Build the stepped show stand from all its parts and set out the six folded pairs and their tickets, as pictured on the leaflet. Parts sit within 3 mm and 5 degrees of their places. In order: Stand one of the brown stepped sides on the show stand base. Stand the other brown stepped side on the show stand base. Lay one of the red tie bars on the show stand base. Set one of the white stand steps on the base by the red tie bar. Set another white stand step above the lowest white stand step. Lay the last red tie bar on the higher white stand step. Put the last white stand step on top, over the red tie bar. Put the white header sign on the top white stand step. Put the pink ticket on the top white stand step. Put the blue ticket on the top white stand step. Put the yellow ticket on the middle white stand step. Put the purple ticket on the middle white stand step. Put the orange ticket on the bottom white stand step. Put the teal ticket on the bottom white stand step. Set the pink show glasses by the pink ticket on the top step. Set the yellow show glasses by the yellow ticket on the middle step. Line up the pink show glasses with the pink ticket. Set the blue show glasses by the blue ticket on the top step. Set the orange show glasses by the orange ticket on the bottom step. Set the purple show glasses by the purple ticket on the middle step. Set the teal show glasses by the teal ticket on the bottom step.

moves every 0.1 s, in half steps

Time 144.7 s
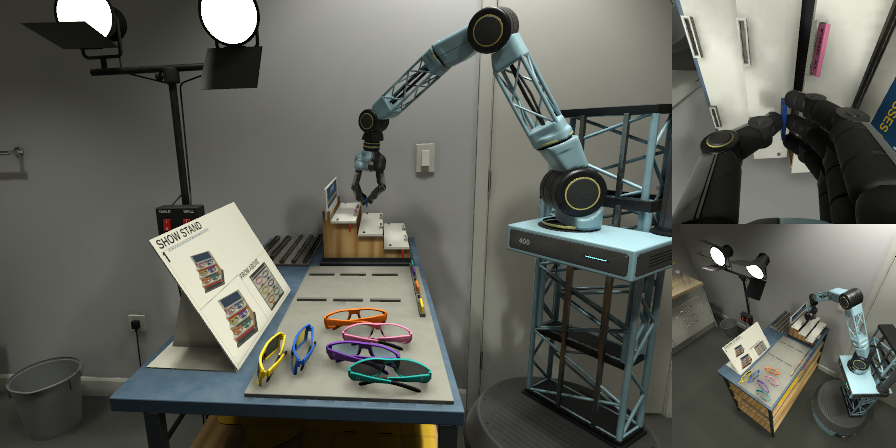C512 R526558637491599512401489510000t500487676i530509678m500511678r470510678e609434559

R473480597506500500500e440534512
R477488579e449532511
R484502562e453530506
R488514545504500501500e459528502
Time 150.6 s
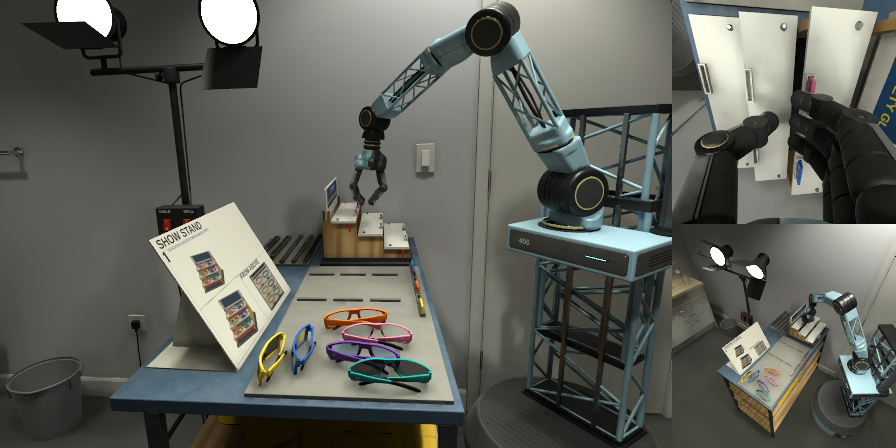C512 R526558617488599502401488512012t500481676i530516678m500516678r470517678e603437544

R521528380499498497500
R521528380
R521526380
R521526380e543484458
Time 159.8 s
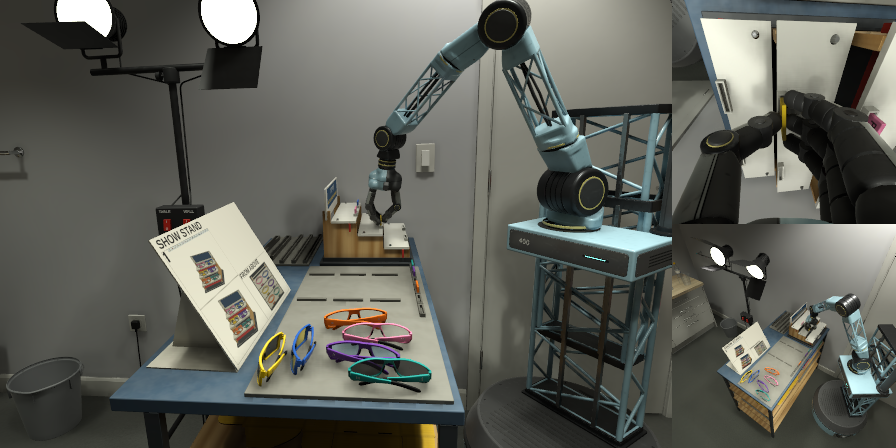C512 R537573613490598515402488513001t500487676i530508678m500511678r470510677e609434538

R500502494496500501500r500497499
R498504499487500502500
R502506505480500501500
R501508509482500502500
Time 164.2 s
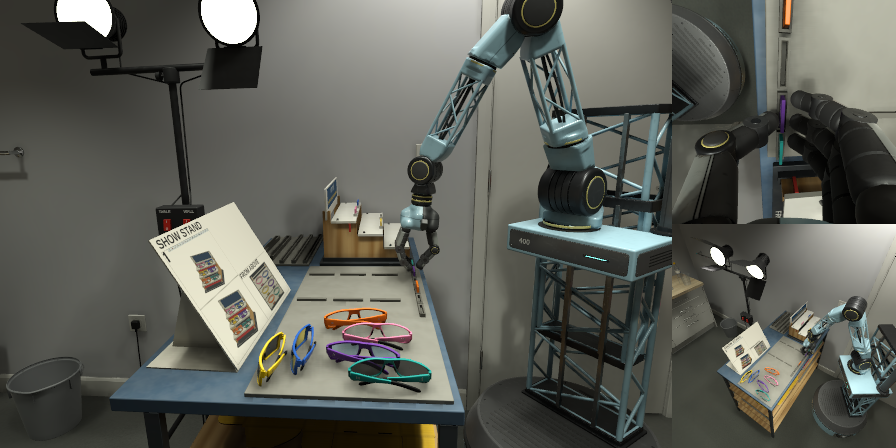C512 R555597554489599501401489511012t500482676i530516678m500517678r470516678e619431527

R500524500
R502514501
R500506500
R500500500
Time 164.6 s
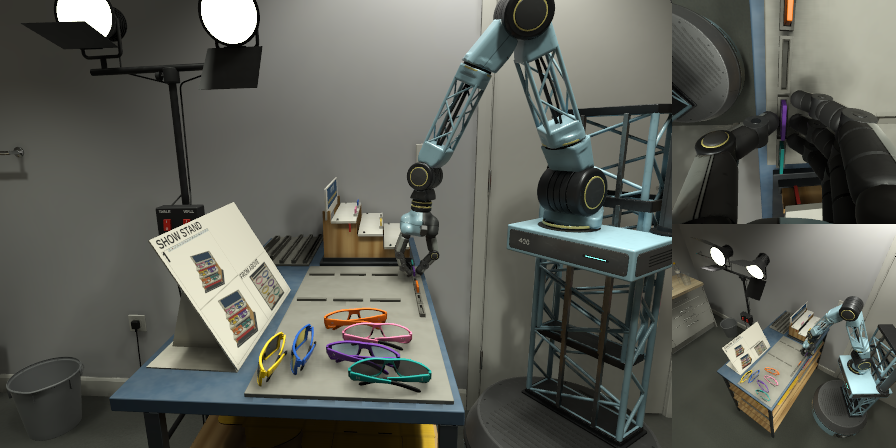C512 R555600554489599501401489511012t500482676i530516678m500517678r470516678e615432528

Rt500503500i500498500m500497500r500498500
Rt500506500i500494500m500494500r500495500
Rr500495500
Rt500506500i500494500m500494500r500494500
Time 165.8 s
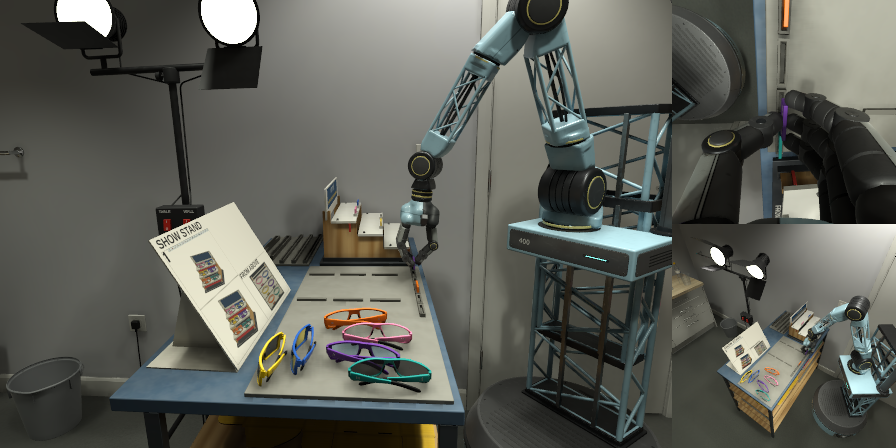C512 R555593554489599501401489511000t500488676i530509678m500511679r470510678e623429528

hold
R498482516503500499500
R495464537e521492506
R492456563e520490516
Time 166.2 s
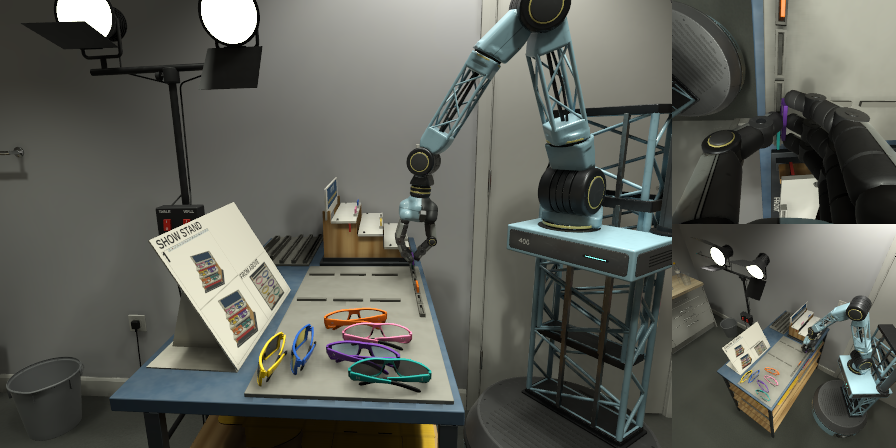C512 R554589558490599502401490511000t500488676i530509678m500511679r470510678e626428529

R489458588503498499500e510494525
R486460603504498499500
R486462608506500500500
R487468610507500498500
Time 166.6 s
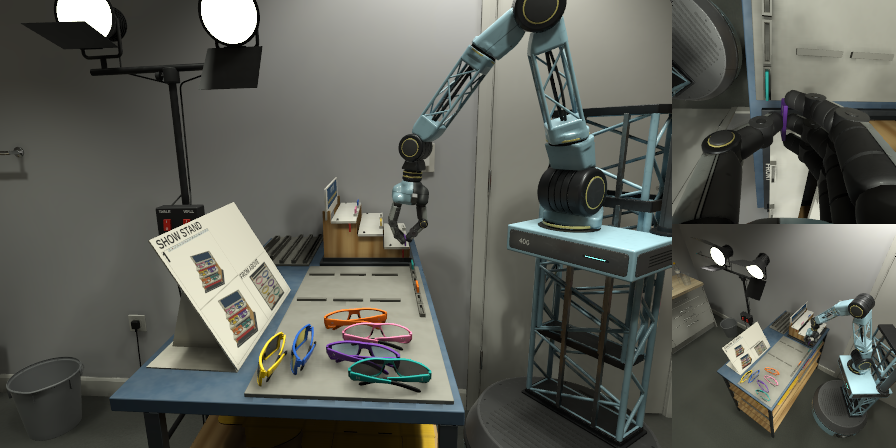C512 R552580579490599504401489510000t500488676i530509678m500511679r470510678e627427535

R485470612507500498500
R484470613506500500500
R487470612506500500500
R487472612506500500500
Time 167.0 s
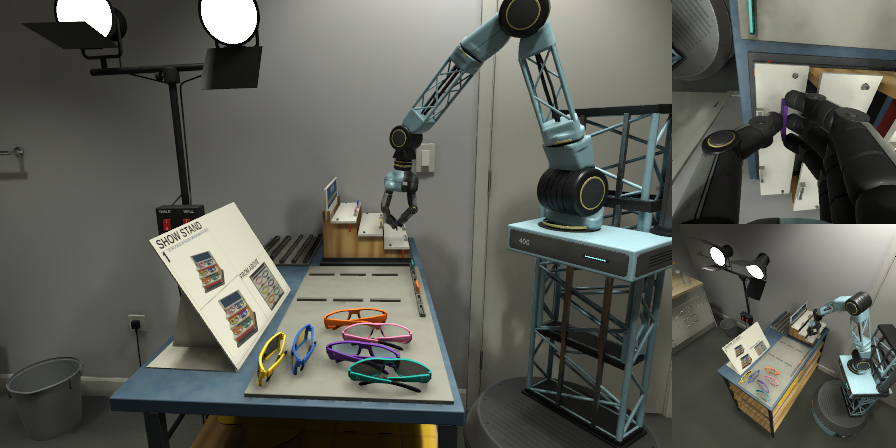C512 R549573604490599508401489509000t500488676i530509678m500511679r470510678e621428541

R485472612506500500500e460516522
R487472612506500500500
R485476610507500498500
R486480608506500500500
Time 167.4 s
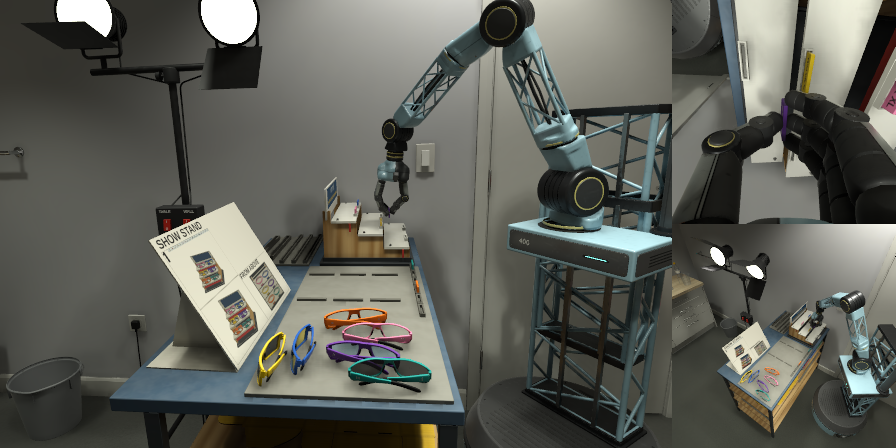C512 R545567629491599511401490509000t500488676i530509678m500511679r470510678e612432547

R486486601506500500500
R491494588
R492504569504500499500
R494514551
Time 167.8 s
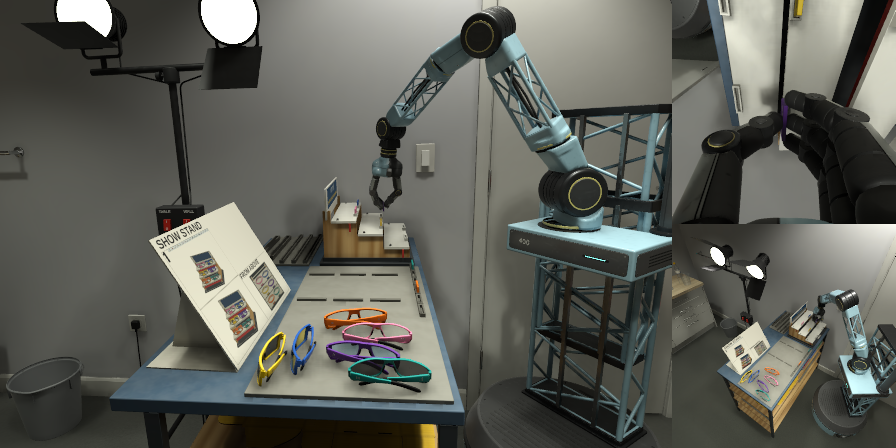C512 R543566648491599514401490508000t500488676i530509678m500511679r470510678e603437556

R496522535
R498516518
hold
R501498498
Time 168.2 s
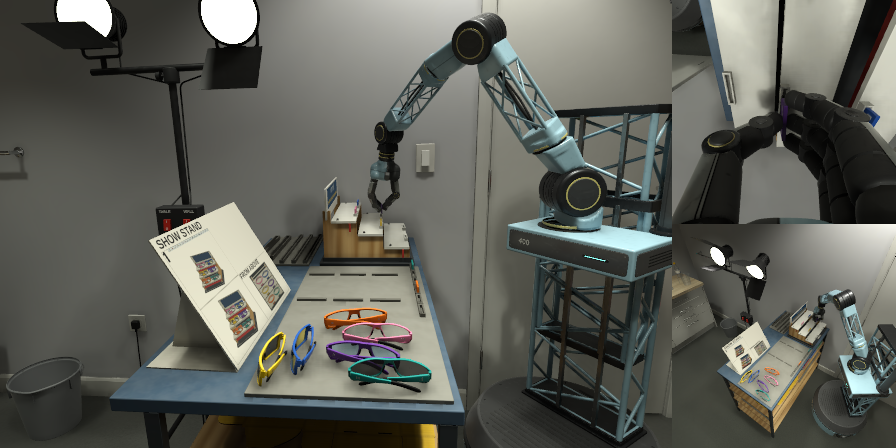C512 R542569653491598515401490508000t500488676i530509678m500511679r470510678e600439559

hold
Re496502494
Re490504488
Re485508484
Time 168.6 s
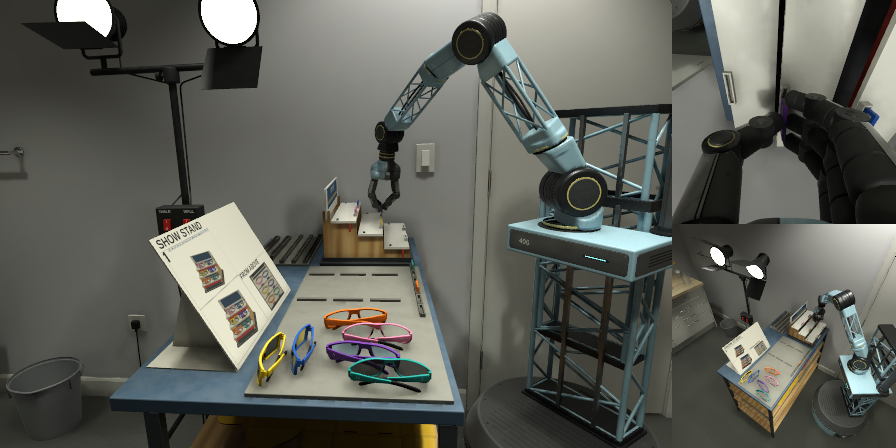C512 R542569653491598515401490508000t500488676i530509678m500511679r470510678e599440558

Re483510483
Re481510482
R499504497501500503500
R499512496501502503500
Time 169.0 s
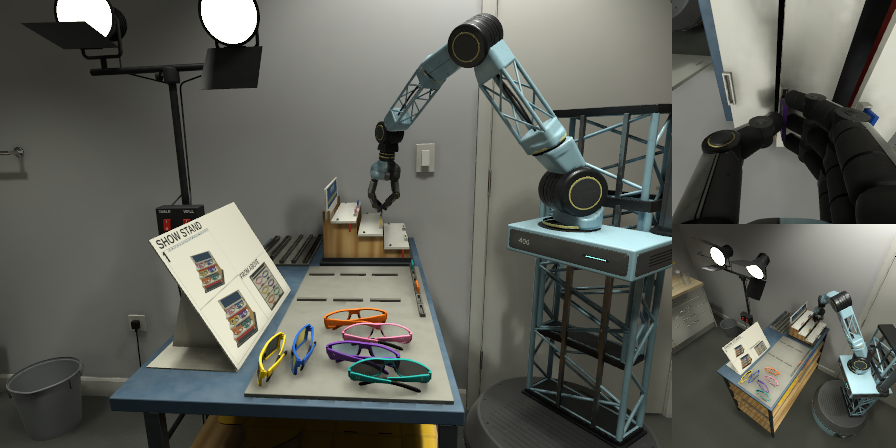C512 R542569653490598515401489508000t500488676i530509678m500511679r470510678e596441555

R501514498499502502500
R499512497
R498508499
R494504500
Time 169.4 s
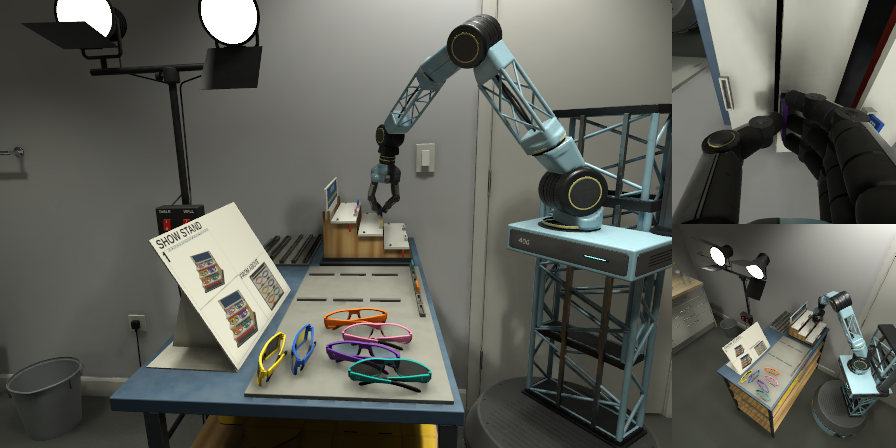C512 R542571652490598515401488509000t500488676i530509678m500511679r470510678e595442555

R494504500
R500504500
R503502497
R501502492497500501500m500493498
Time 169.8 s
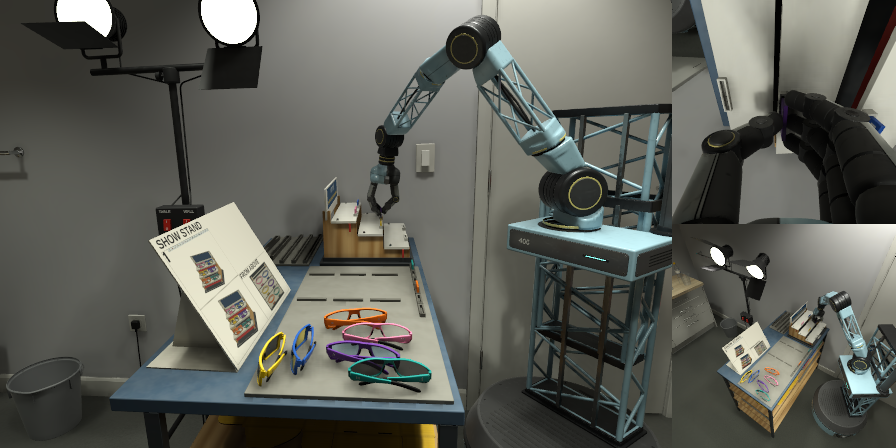C512 R541572652490598515401488509000t500488676i530509678m500511679r470510678e595442555

R499504496489500500500
R501504503482500502500
R501508509482500502500e493510536
R502508507487500502500e492512529
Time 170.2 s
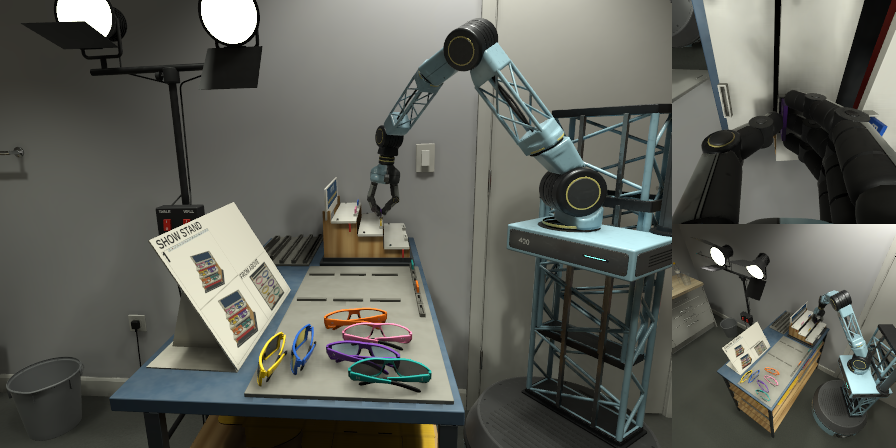C512 R541573652489599505401488510000t500488676i530509678m500511679r470510678e594443561

R501506503493500502500e494508517
R501504503
hold
hold
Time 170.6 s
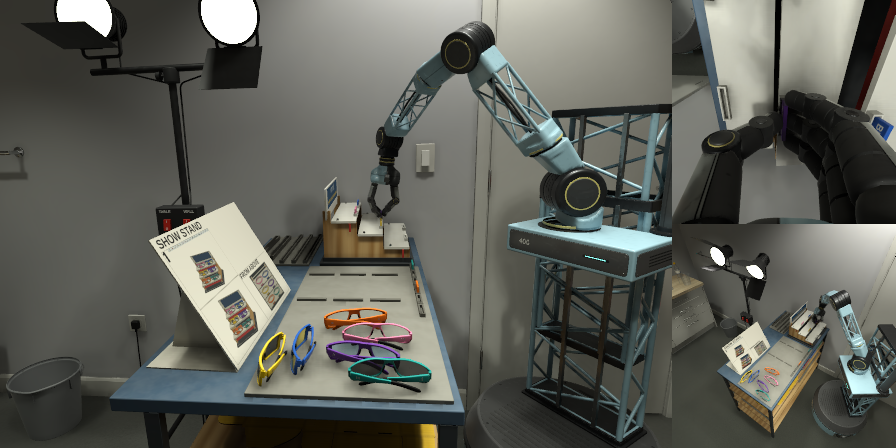C512 R541574652488599502401488510000t500488676i530509678m500511679r470510678e593444563

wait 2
Rt500504498i500498499m500496498r500498499
Rt500501500i500499500m500499500r500499500
Rt500499500i500501500m500501500r500501500
Rm500501500
Rt500499500i500502500m500501500r500502500
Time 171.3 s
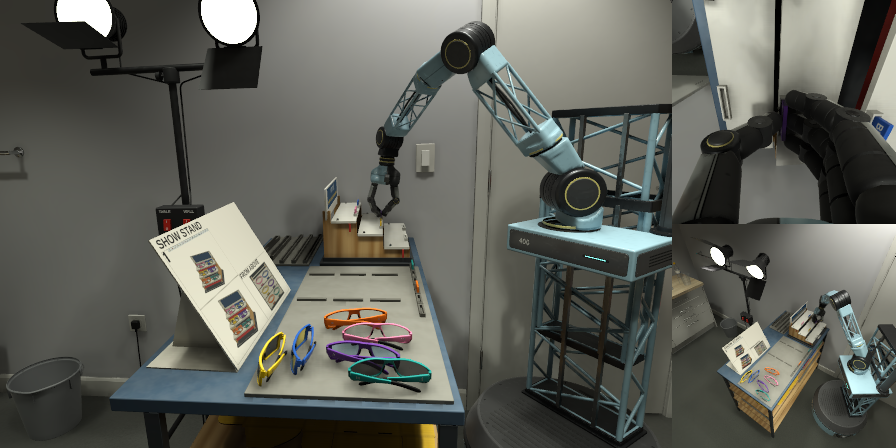C512 R542574652488599502401488511003t500486676i530510678m500512679r470511678e593444563

Rt500499500m500501500
Rt500496500i500504500m500504500r500504500
Rr500503500
Rr500502500
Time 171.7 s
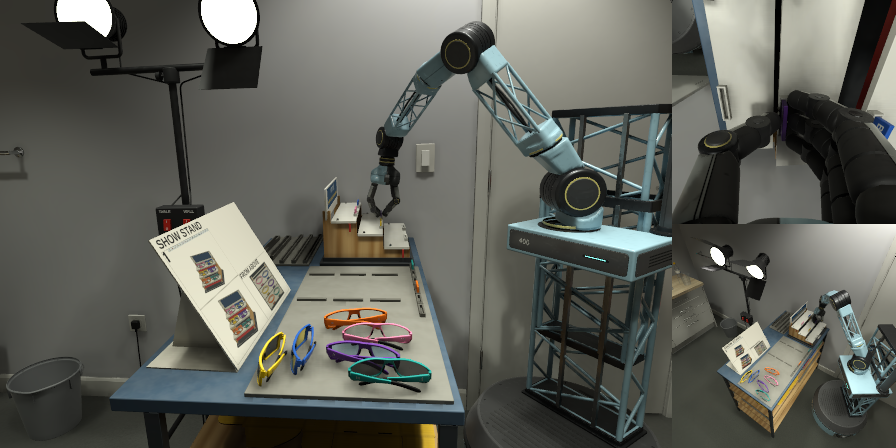C512 R542575652488599502401488511009t500483676i530514678m500515679r470515678e593444563

Rt500499500m500500499
R500488500
R501468498
R501448485t500499500i500502500m500501500r500502500
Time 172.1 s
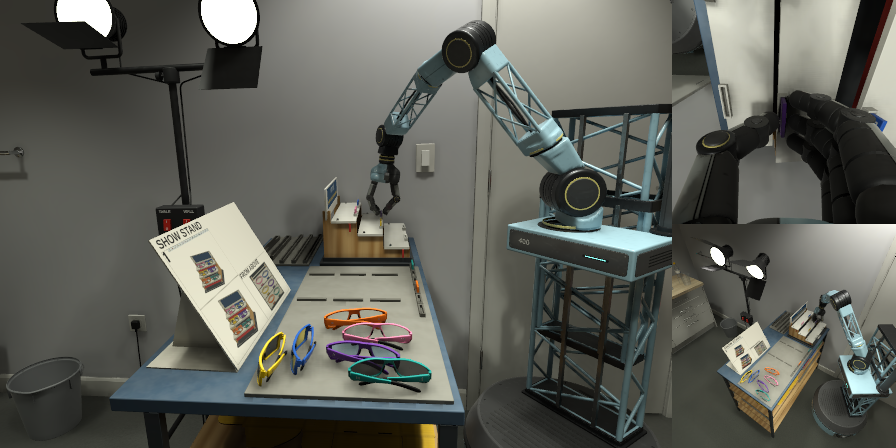C512 R542572652488599502401488511010t500482676i530515678m500515678r470515678e595443562

R502436465
R505448434498500499500r500501500
R508476403
R507502383e550468439
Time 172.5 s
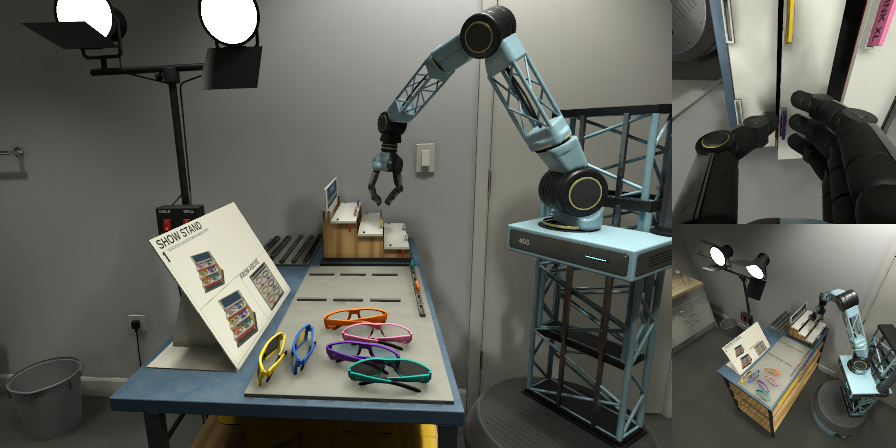C512 R543561639488599501401488511011t500482676i530516678m500516678r470517678e606435553

R509514378e547474441
R508520379
R509522382
R508524379499500497500
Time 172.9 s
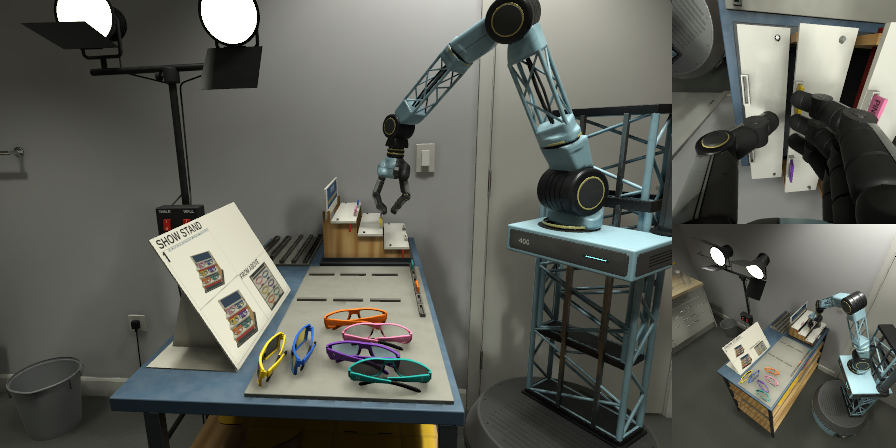C512 R544566612488599502401488511011t500481676i530516678m500516678r470517678e617430542

R508524379
R507524381
R509524382
R509526382e529494466
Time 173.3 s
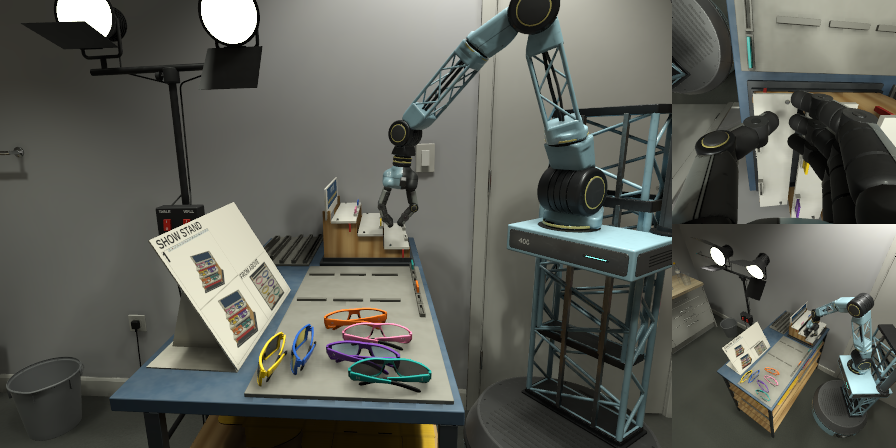C512 R546571586489599502401489511011t500481676i530516678m500516678r470517678e626427535

R507526381
R507524381
R509524382498500499500
R509526382
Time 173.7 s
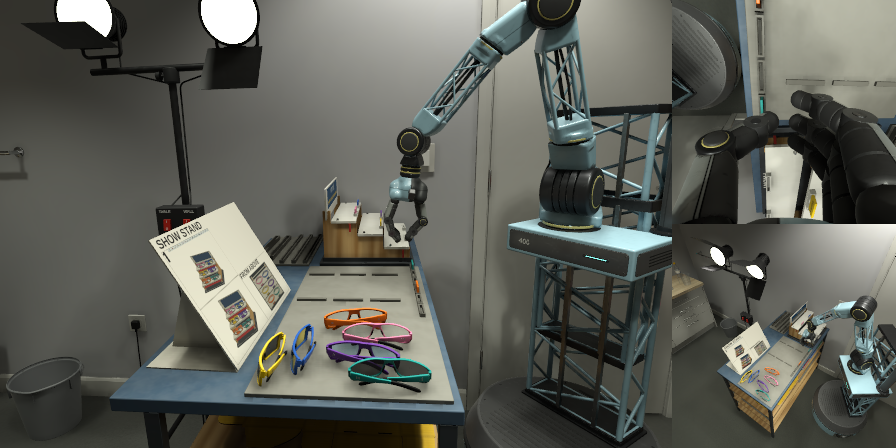C512 R548577559489599502401489511011t500481676i530516678m500516678r470517678e631426527

R507530383
R508532390e501510451
R508532403
R504534419498500499500
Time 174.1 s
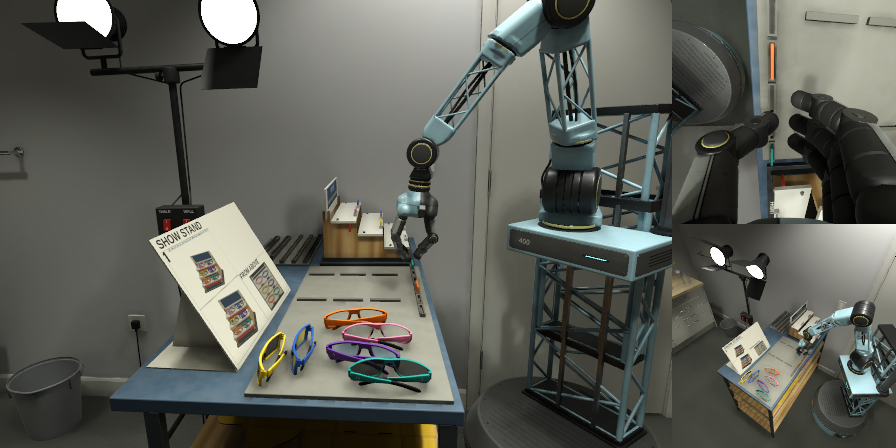C512 R550584535489599502401489511011t500481676i530516678m500516678r470517678e632429516

R503534433
R504536448
R503538463
R501530479
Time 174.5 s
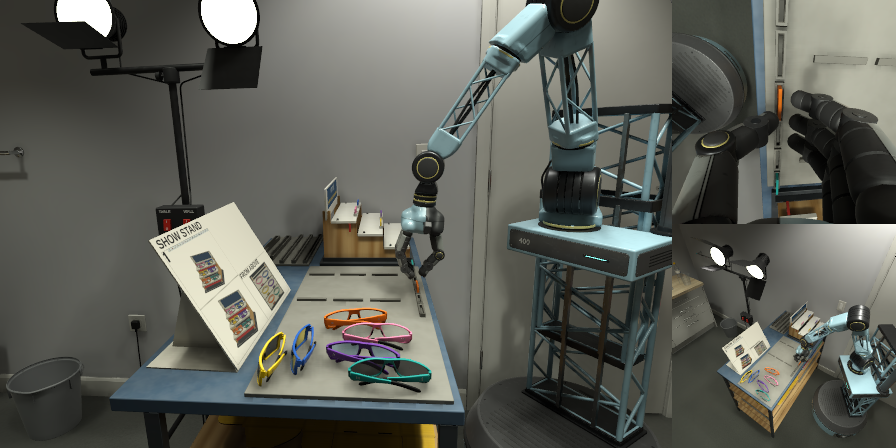C512 R551592523490599502401490511011t500481676i530516678m500516678r470517678e628432508

R500514494
R502502501
hold
hold
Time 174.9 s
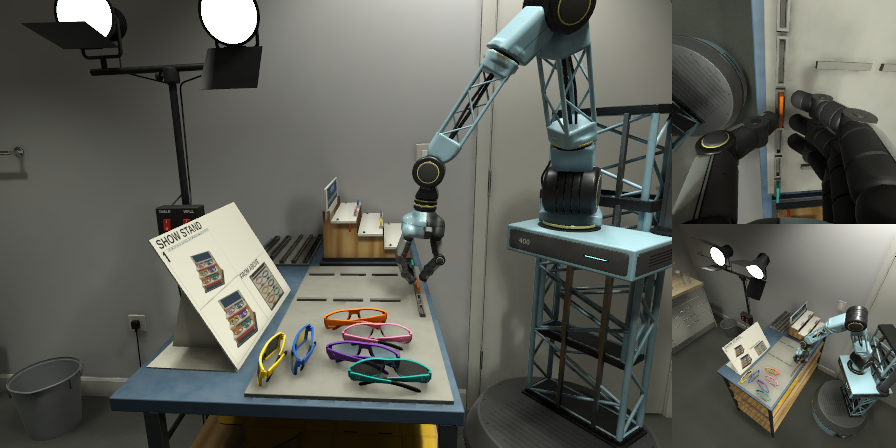C512 R551594522490599501401490511011t500481676i530516678m500516678r470517678e627433508

R501512498
R501526498
R501530498
R503526499
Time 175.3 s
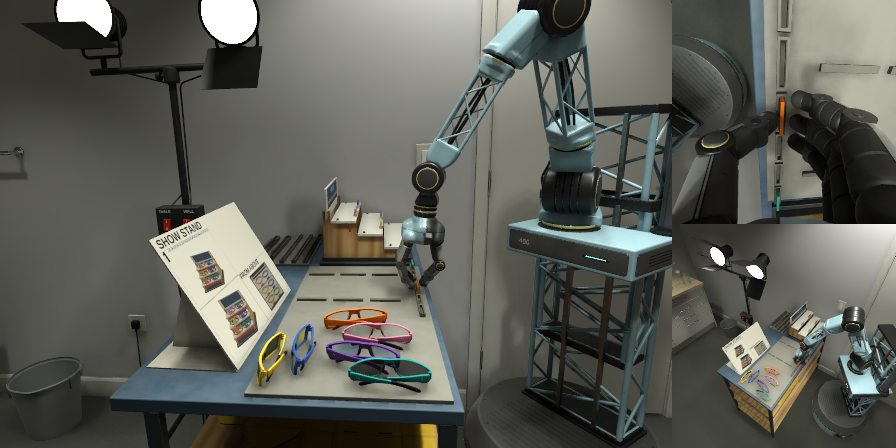C512 R551598522490599501401490511011t500481676i530516678m500516678r470517678e623435507

R503516499
hold
hold
Rt500503500i500498500m500498500r500498500
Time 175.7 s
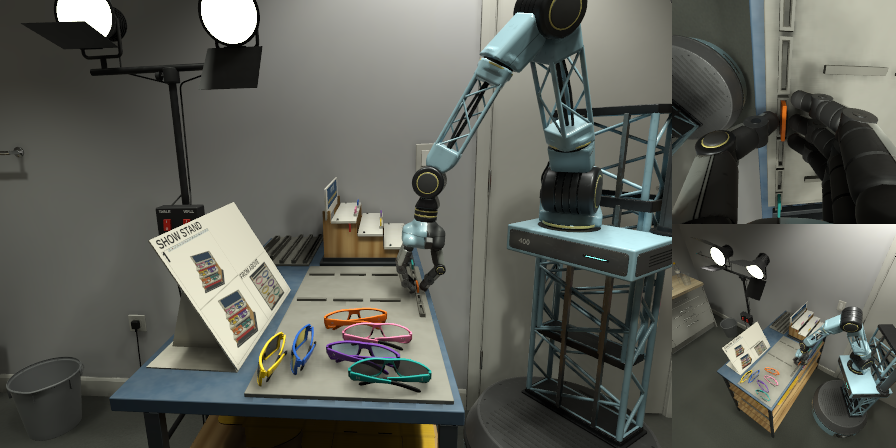C512 R551600522490599501401490511011t500481676i530516678m500516678r470517678e621435507

Rt500506500i500495500m500495500r500495500
Rt500506500i500495500m500495500r500495500
Rt500506500i500494500m500495500r500495500
R500498500t500502500i500494500m500494500r500495500
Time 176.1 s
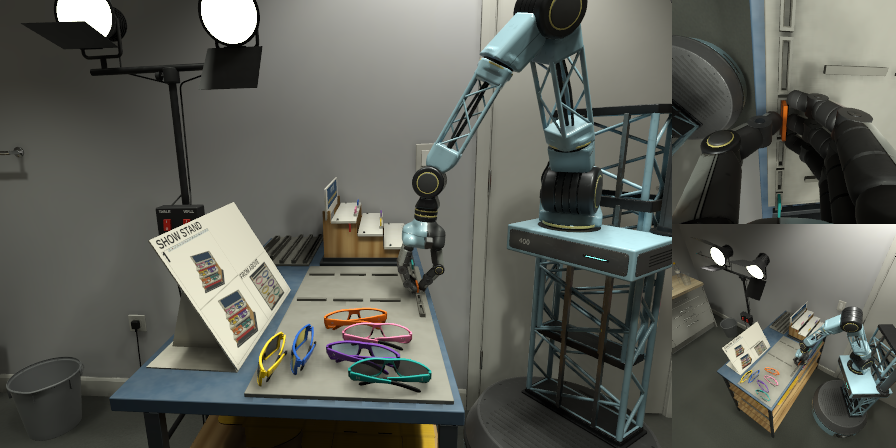C512 R551600522490599501401490511003t500486677i530511678m500512679r470512678e621435507

R500484500t500503499i500499500m500499500r500499500
R500470500t500506497i500500499m500498498r500499499
R499466502t500509496i500499498m500497498r500498498
R499470502t500510496i500497498m500495498r500497498
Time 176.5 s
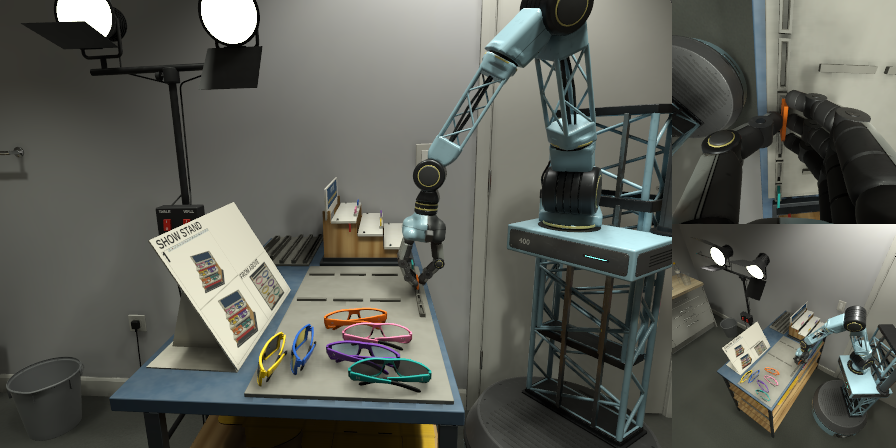C512 R551595522490599501401490511001t500487676i530510678m500512678r470511678e626433508

R500482500m500495498
R500494500r500497499
Ri500496499m500494498
Rt500508497
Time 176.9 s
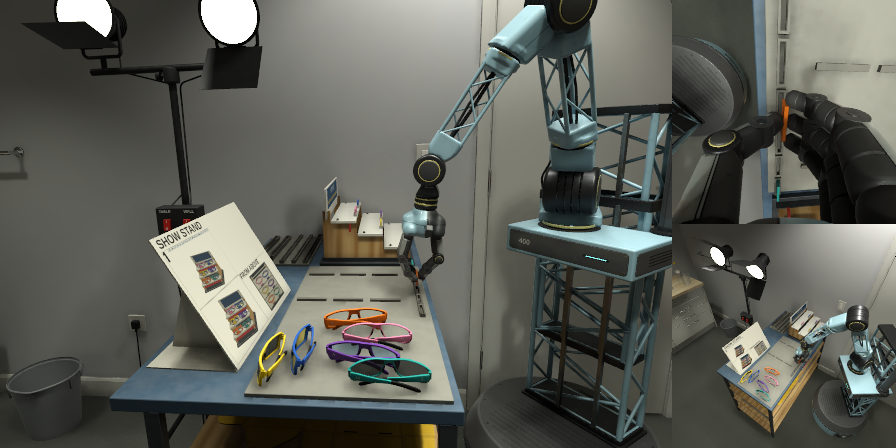C512 R551593522490599501401490511000t500488676i530510678m500512678r470511678e628432509

R501498503
R502486518
R503474537e518488520
R507470569502500501500
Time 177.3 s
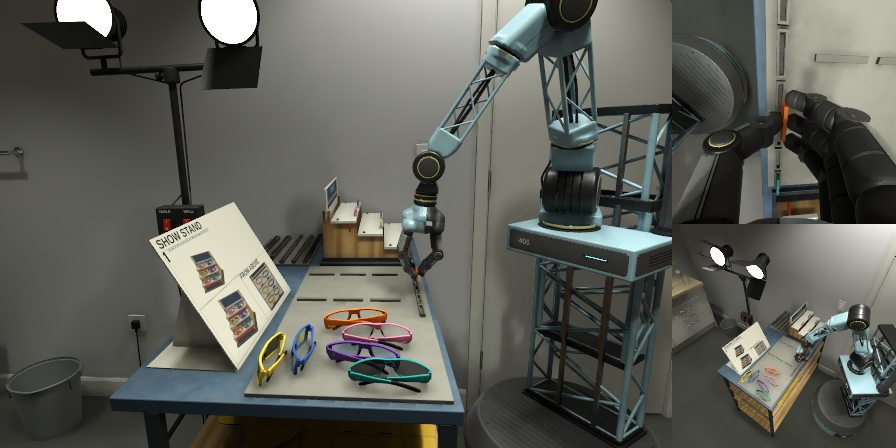C512 R552590526490599501401490511000t500488676i530510678m500512678r470511678e630431511

R509472593504500499500
R510476606505500498500
R511478610507498498500
R510480612506498500500
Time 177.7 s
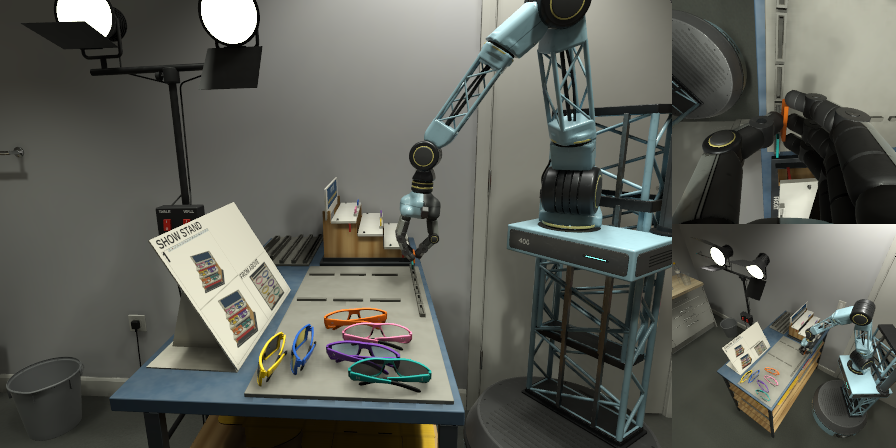C512 R554584548490599504401490510000t500488676i530510678m500512678r470511678e632427521

R511482615506498500500
R511484615507498498500
R510484612507500498500e489500524
R509484614506500500500e485502522
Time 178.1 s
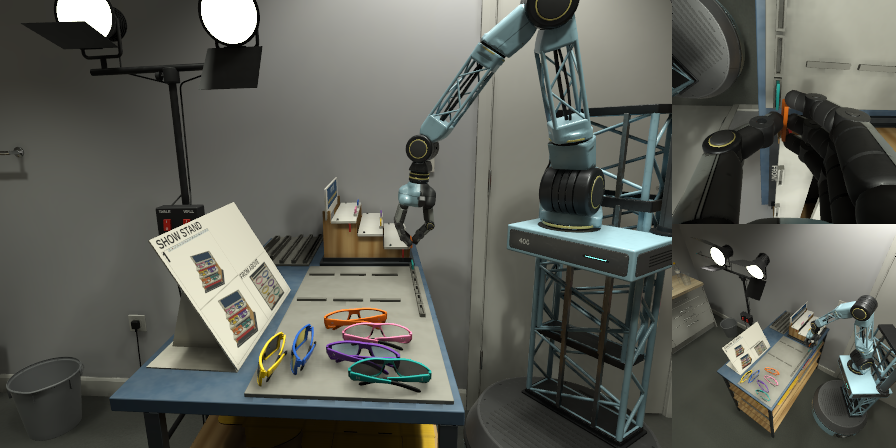C512 R556580573490599507401490509000t500488676i530510678m500512678r470511678e631426530

R509486614508498501500e482502525
R511488610509498499500
R511492604507500498500
R507498590
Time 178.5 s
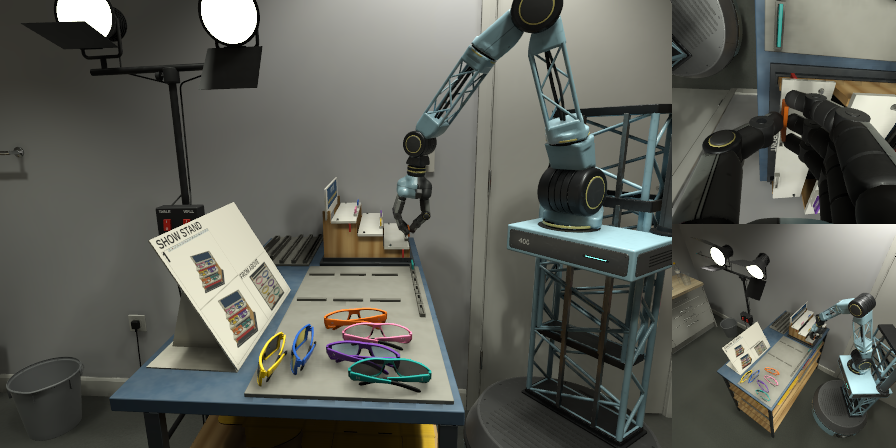C512 R559578597490599511401489507000t500488676i530510678m500512678r470511678e626427536

R507502575504500499500
R505510555
R503516537504500499500
R501514520
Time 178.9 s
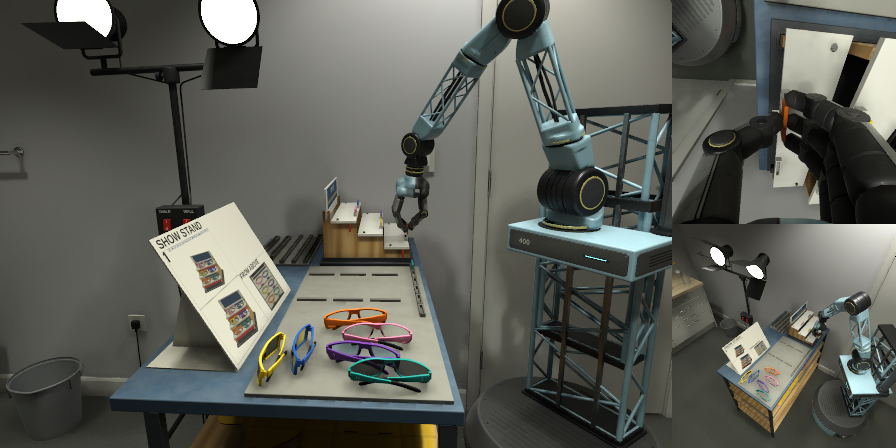C512 R560580610491599514401490507000t500488676i530510678m500512678r470511678e620429541

R500504506
hold
hold
hold
hold
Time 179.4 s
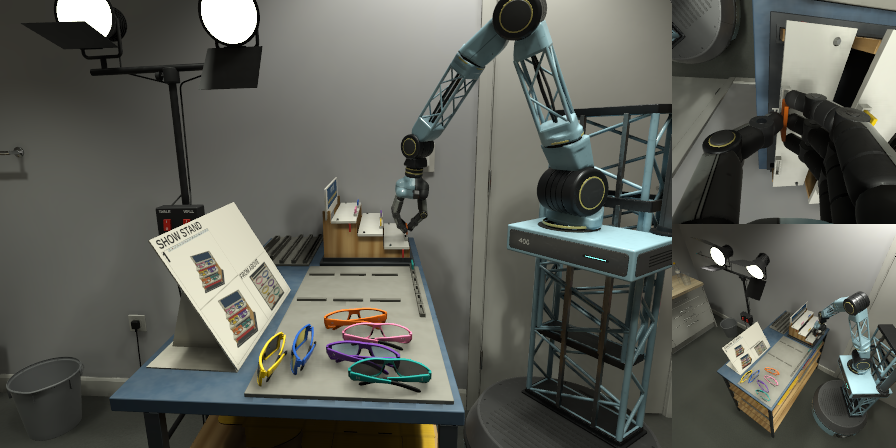C512 R560580611491599514401490507000t500488676i530510678m500512678r470511678e619429541

R501508498
R499514497
R498514499
R498510499
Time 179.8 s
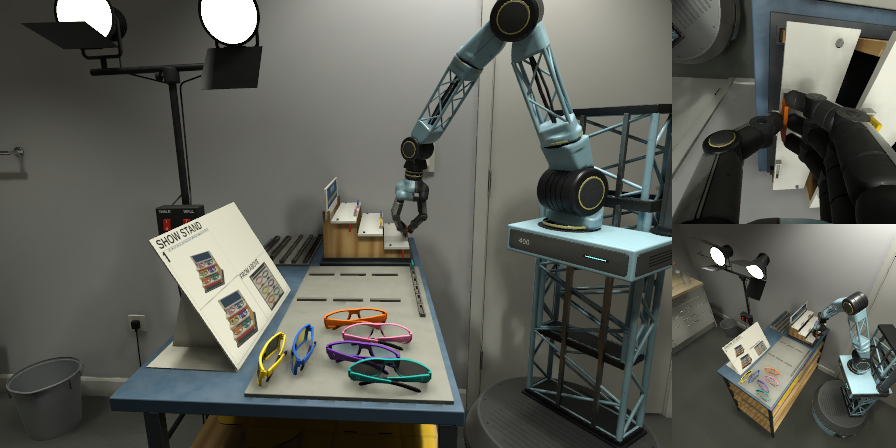C512 R559583611491599514401490507000t500488676i530510678m500512678r470511678e617430541

R496506501
R492504499
R496506499
R501506496i500498499m500493497r500495498
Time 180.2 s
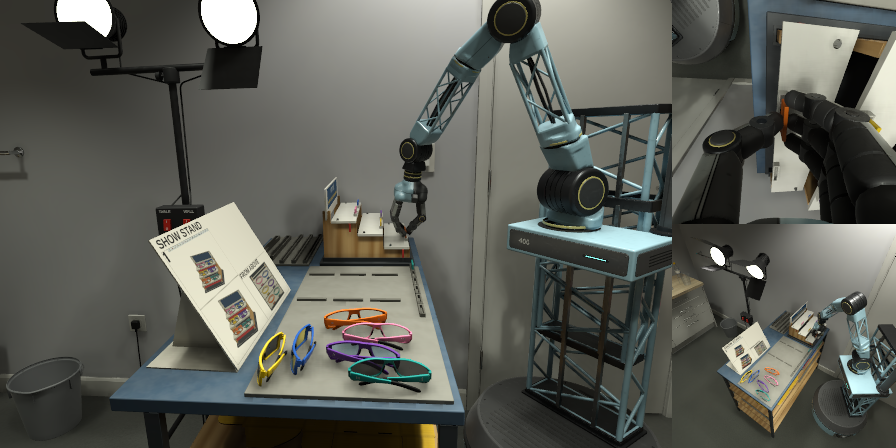C512 R558584611491599514401490507000t500488676i530509678m500512678r470511678e616430541

R502502494497498501500
R500500494495498502500
R502504501489500502500
R502506507482500502500
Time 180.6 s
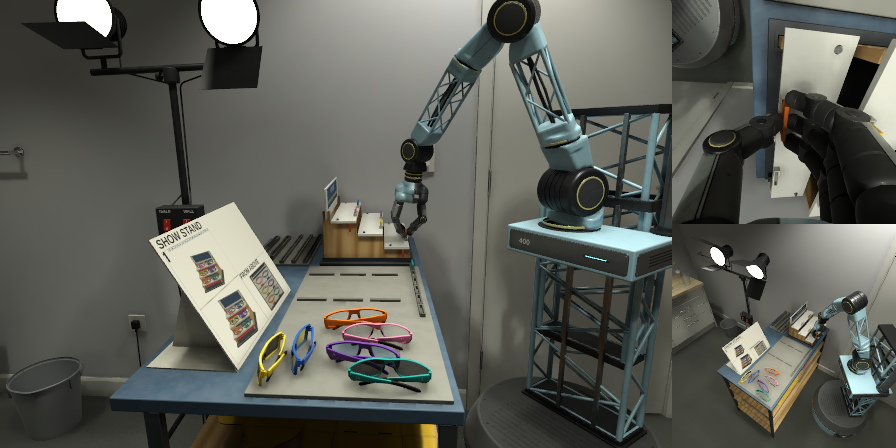C512 R559584610490599510401489507000t500488676i530510678m500512678r470510678e616430544

R501508509482500502500
R501506504487500502500
R499506502
hold
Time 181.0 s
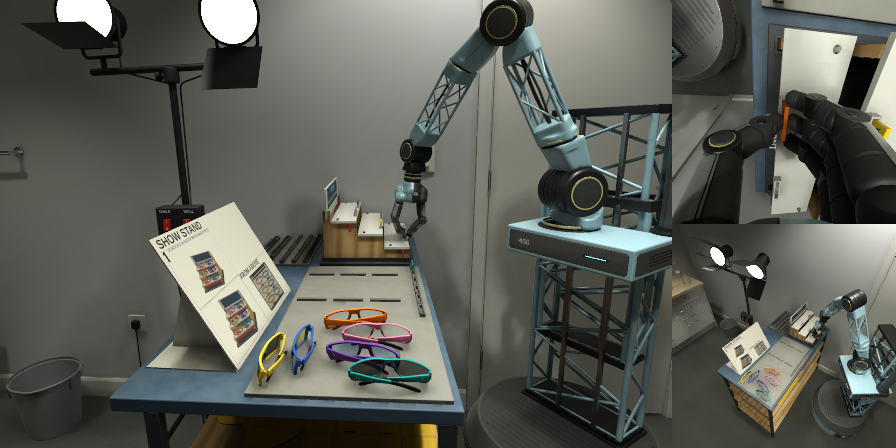C512 R559586611489599500401489507000t500488676i530510678m500512678r470510678e614431550

R500502500
Rr500498499
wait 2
Rt500504499i500499500m500497499r500499500
Rt500499500i500499500m500499500r500499500
Ri500501500m500501500r500501500
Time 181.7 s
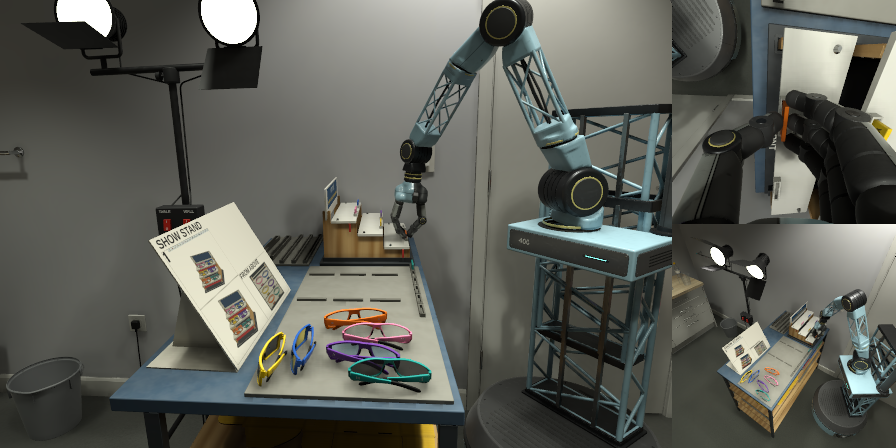C512 R559586611489599501401489507002t500487677i530510678m500512678r470511678e614431550

Rt500499500
Rt500499500i500501500m500501500r500501500
Ri500502500m500501500r500502500
Rt500496500i500504500m500504500r500504500
Ri500504500m500503500r500503500
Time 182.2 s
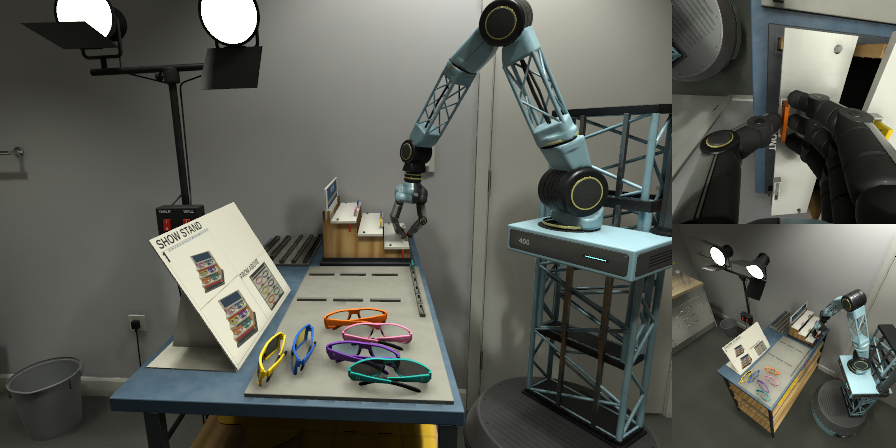C512 R559586611489599500401489507007t500485677i530514678m500515678r470514678e614431550

Ri500502500r500501500
Rm500499500
R500488500
R501468498t500500499
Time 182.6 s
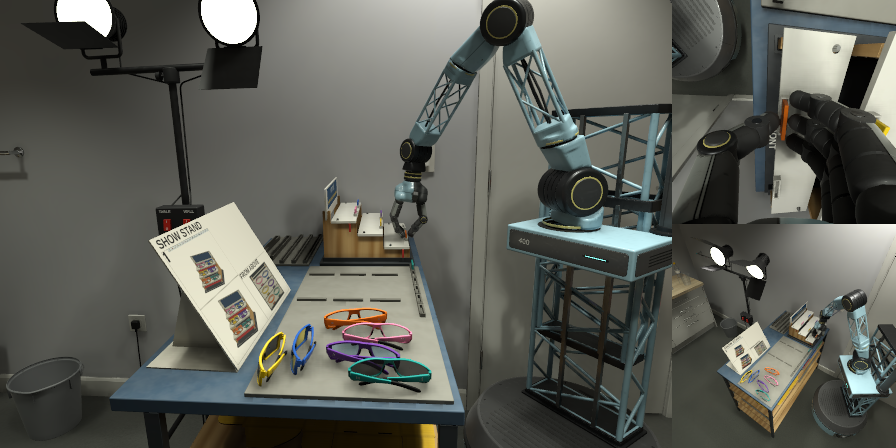C512 R559584611489599501401489508009t500483677i530515678m500515678r470514678e615431550

R499456485t500499499i500502500m500501500r500502500e535484479
R497456461500502500500
R496472430
R495494402500504500500t500499500
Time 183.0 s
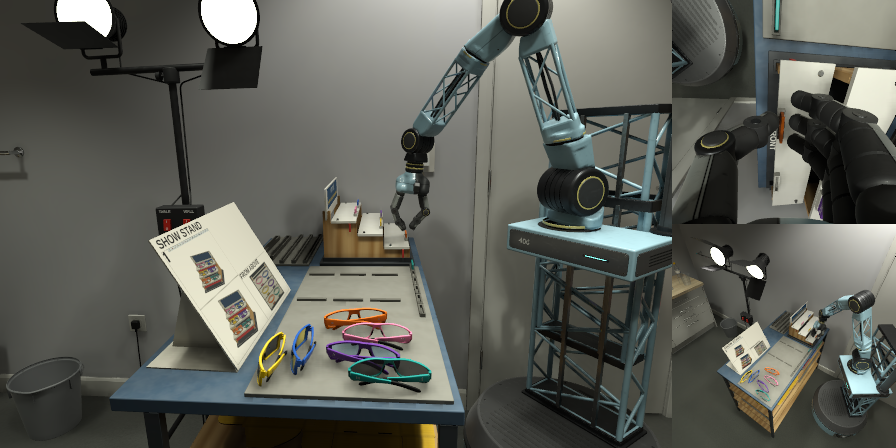C512 R558577600488599501401488509011t500482676i530517678m500516678r470516678e625427545

R494514389
R493530387499504497500
R493544402
R495556420500502500500
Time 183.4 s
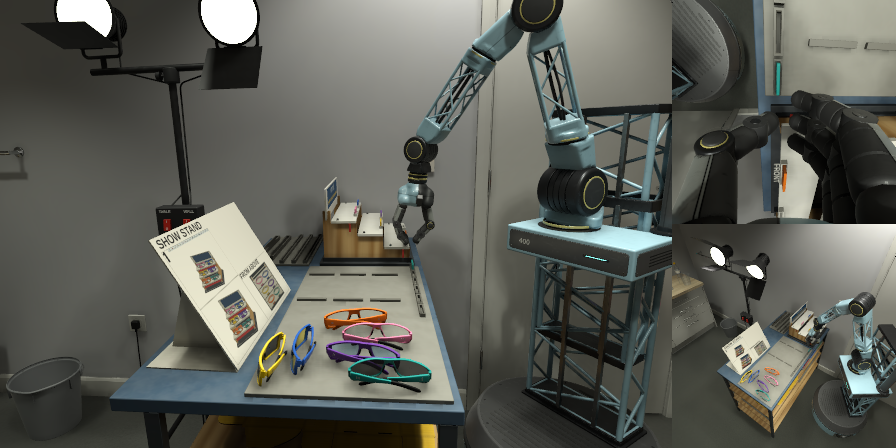C512 R557585577490599501401489511012t500481676i530517678m500516678r470516678e627426537

R499558444
R500550466
R500534483
R500514494
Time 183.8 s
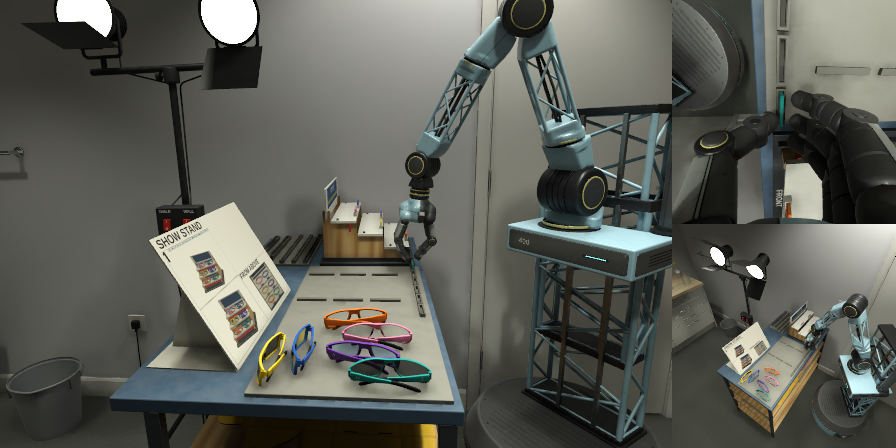C512 R557594570489599502401489512012t500481676i530517678m500516678r470516678e619430534

hold
hold
hold
R500512500
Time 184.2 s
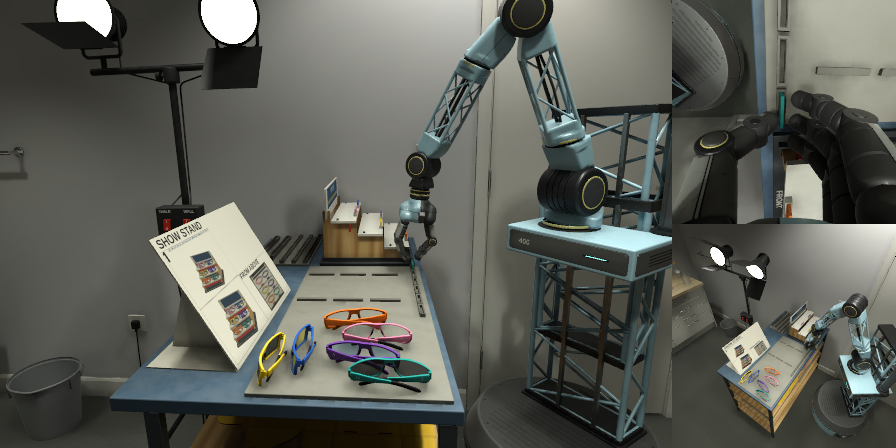C512 R557594570489599501401489512012t500481676i530517678m500516678r470516678e619430534

R501524498
R501528498
R500524500
R500516500
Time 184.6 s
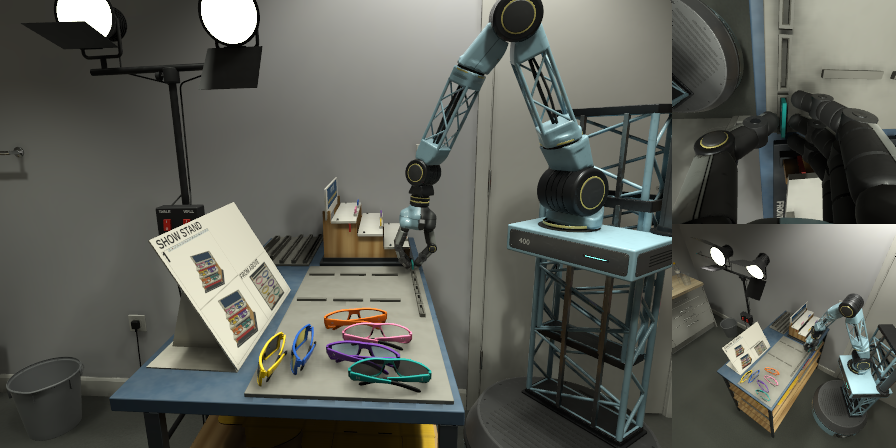C512 R557600570489599501401489512012t500481676i530517678m500516678r470516678e614432535

hold
hold
Rt500502500i500498500m500497500r500499500
Rt500505500i500495500m500494500r500496500
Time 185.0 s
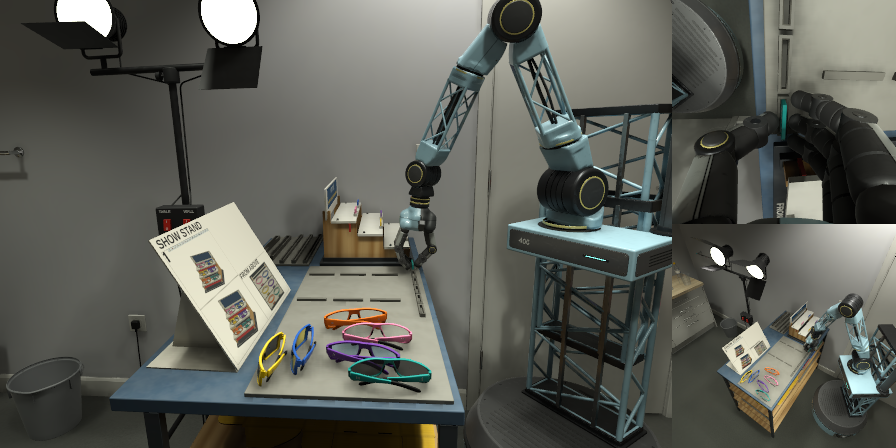C512 R557600570489599501401489512010t500482676i530516678m500515679r470516678e613432536

Ri500495500
Rt500505500i500494500m500494499r500496500
Rt500505500i500494500m500495499r500495500
Rt500499500i500495500m500499499
